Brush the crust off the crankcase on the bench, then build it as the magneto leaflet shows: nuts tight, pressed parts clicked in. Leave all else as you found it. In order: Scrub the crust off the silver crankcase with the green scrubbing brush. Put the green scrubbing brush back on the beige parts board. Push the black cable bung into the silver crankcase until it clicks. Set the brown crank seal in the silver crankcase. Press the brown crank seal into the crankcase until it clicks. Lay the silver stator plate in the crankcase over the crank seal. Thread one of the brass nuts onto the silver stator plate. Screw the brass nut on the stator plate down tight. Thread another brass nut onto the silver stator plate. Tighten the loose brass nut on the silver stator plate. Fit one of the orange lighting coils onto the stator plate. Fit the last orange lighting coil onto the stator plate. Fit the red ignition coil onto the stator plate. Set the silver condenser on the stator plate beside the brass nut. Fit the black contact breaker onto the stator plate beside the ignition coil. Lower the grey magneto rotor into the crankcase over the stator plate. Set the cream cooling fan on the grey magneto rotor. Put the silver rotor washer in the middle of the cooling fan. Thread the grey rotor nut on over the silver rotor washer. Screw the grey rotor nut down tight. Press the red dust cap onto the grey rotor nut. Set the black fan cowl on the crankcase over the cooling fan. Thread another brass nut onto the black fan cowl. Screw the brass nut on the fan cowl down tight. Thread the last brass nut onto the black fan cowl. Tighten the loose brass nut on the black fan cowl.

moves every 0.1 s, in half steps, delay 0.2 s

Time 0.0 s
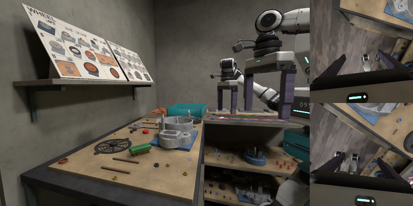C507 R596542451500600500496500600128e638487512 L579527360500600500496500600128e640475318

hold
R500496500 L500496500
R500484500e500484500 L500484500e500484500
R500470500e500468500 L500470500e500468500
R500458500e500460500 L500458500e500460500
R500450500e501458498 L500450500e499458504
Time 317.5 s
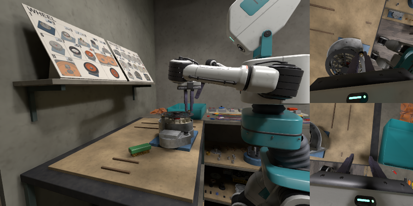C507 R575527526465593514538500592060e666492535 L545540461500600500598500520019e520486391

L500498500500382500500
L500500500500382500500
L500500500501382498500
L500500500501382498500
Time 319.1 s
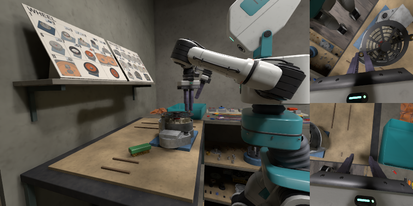C507 R575527526465593514538500592060e666492535 L545540461500600500420500440019e524470388

L500500500500382500500e518468498
L500500500500386500500
L500502500500400500500
L500504500500420500481
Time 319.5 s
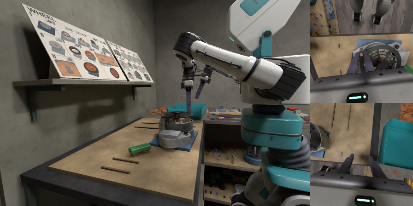C507 R575527526465593514538500592060e666492535 L545540461500600500508500400019e528464388

L500502500500454500500
hold
hold
hold
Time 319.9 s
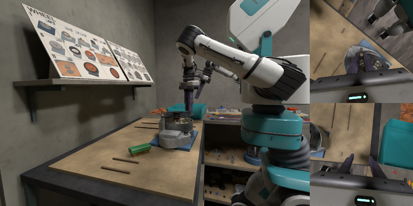C507 R575527526465593514538500592060e666492535 L545541461500600500545500411019e529461388

hold
L500500500500508500500
L500500500500550500500
L500500500500594500500
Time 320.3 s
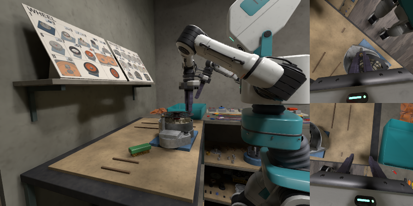C507 R575527526465593514538500592060e666492535 L545541461500600500544500410012e529461388

L500500500500614500500
L500500500500616500500
L500500500500618500500
L500500500500618500500
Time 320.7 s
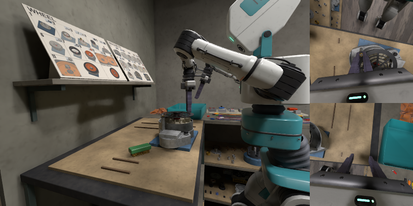C507 R575527526465593514538500592060e666492535 L545541461500600500465500406012e526467388

L500500500500618500500e491520501
L500500500500618500500
L500500500500616500500
L501500498500616500500
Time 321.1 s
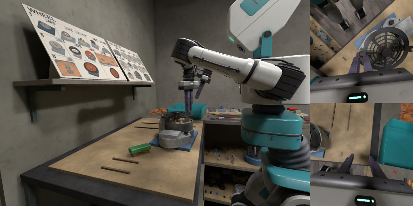C507 R575527526465593514538500592060e666492535 L545541461500600500409500459012e523473389

L501500498500618500500
L498500499500618500500
L498500499498618499500
L498500499498618499500e498512506
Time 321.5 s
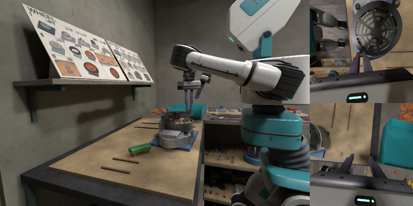C507 R575527526465593514538500592060e666492535 L545541461500600500416500555012e521478390

L498500499500618500500
L498500499500618500500
L498500499500618500500
L498500499500618500500
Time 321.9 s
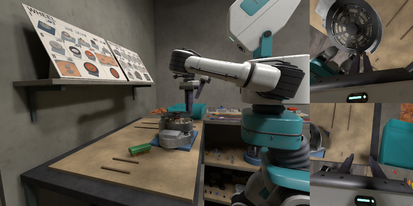C507 R575527526465593514538500592060e666492535 L545541461500600500480500598012e520482390

L498500499499616502500
L497500501499616502500
L497500501500618500500
L497500501500616500500
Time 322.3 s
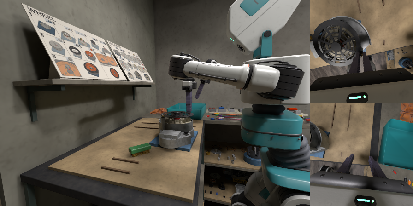C507 R575527526465593514538500592060e666492535 L545541461500600500564500577012e520486391

L499500502500600500500
L499500502500580500510
L499500502502546501507
L499500502502516501500
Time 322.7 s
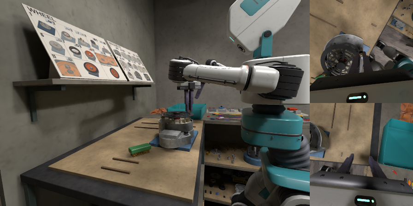C507 R575527526465593514538500592060e666492535 L545541461500600500600500501012e520488392

hold
L500500500500492500500
L501500498500450500500e503484499
L501498498500404500500
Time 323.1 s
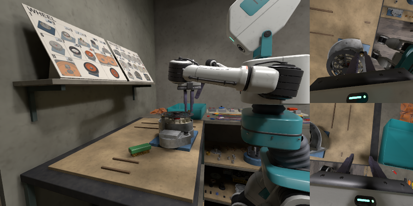C507 R575527526465593514538500592060e666492535 L545541461500600500600500494019e519488392

L500496500500386500500
L502498501501382498500
L500498500500382500500
L500500500500382500500
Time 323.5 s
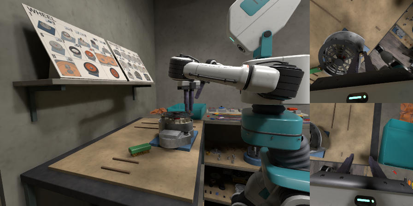C507 R575527526465593514538500592060e666492535 L545540461500600500573500569019e520485391

L502500501501382498500
L500500500500382500500
L498500499500382500500
L500500500500384500500
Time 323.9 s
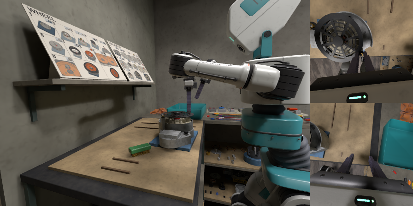C507 R575527526465593514538500592060e666492535 L545540461500600500502500600019e521482391

L500500500500384500500e506476496
L502500501500382500500
L500500500502382501500
L500500500502382501500
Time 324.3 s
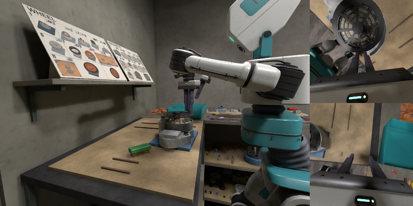C507 R575527526465593514538500592060e666492535 L545540461500600499424500565019e522477390

L498498499500382500500
L500500500501382498500
L500500500500382500500
L500500500500382500500e513470499
